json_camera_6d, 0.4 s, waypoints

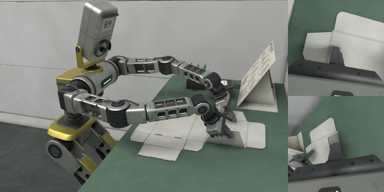R 335 151 1156, 65 58 49, -28 78 -55, 0. L 414 106 1368, 51 84 16, -35 38 -86, 0. Base. Camera 661, -4 -92 -39
{"right": {"position": [0.335, 0.151, 1.156], "rotation": [0.707, -0.219, -0.672, -0.284, 0.783, -0.554], "gripper": 0.000}, "left": {"position": [0.414, 0.106, 1.368], "rotation": [0.784, -0.380, -0.490, -0.351, 0.380, -0.856], "gripper": 0.000}, "base": [0.000, 0.000, 0.000]}

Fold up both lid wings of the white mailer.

{"right": {"position": [0.354, 0.157, 1.210], "rotation": [0.707, -0.216, -0.674, -0.283, 0.787, -0.548], "gripper": 0.000}, "left": {"position": [0.417, 0.104, 1.375], "rotation": [0.791, -0.367, -0.490, -0.355, 0.377, -0.855], "gripper": 0.000}, "base": [0.000, 0.000, 0.000]}
